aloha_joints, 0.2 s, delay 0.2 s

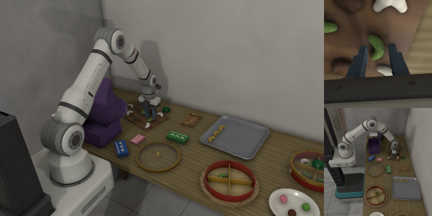R joints -2 48 95 0 37 0, 638 23 33, 1 0 -100, 3 -100 0, 32. Torso joints 519. Base. Camera -420 -696 835, 74 45 -51, 50 -87 -4
[-0.038, 0.838, 1.654, 0.007, 0.641, 0.003, 0.30, 0.519, 0.000, 0.000, 0.000]

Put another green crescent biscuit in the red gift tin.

[-0.038, 0.861, 1.651, 0.008, 0.619, 0.002, 0.30, 0.519, 0.000, 0.000, 0.000]
